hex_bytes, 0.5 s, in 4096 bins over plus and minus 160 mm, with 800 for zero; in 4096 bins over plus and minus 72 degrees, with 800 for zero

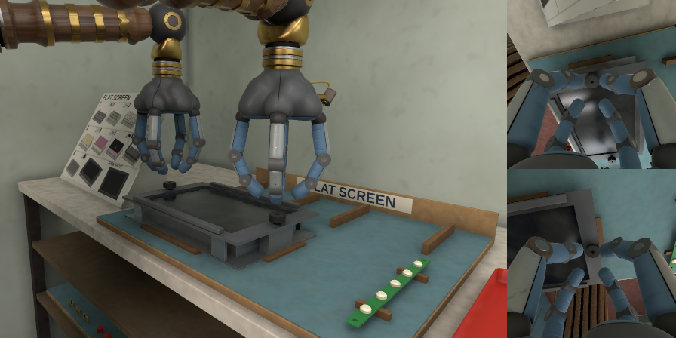R 42 130 548, 0 100 0, -13 0 -99, 42, tips 0 -31 179, 31 0 178, 0 30 179, -31 0 179. L -177 133 751, 0 100 0, 19 0 98, 42, tips 0 31 179, 31 0 179, 0 -30 179, -31 0 179. Camera 1026, 0 18 98, 100 -2 0

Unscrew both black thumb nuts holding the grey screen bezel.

800800800800800800C8E800800800800800800800800800800800800835824801800800800C9A800800800800800800800800800800800800
